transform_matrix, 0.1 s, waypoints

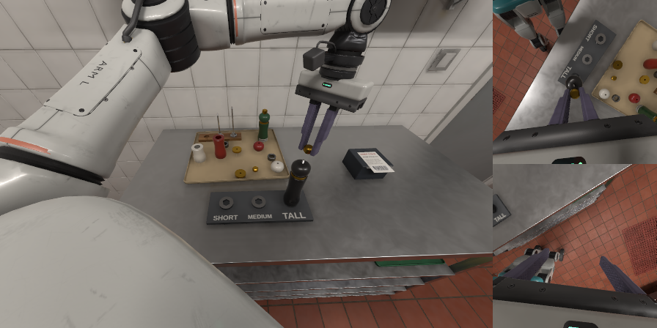R 396 -351 324, 0 0 -100, 0 -100 0, 128. L 507 117 244, -9 2 -100, 19 98 0, 23. Base. Head 36 43. Camera 137 48 503, 59 43 -68, 59 -81 0
right matrix: 1.000 0.000 0.000 0.396 0.000 -1.000 0.001 -0.351 0.000 -0.001 -1.000 0.324; gripper: 0.128
left matrix: -0.978 0.185 -0.092 0.507 0.185 0.983 0.017 0.117 0.093 0.000 -0.996 0.244; gripper: 0.023
base: 0.000 0.000 0.000
head: 0.625 0.752

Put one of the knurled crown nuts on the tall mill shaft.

left matrix: -0.978 0.185 -0.091 0.495 0.185 0.983 0.017 0.119 0.093 0.000 -0.996 0.238; gripper: 0.000
head: 0.618 0.749
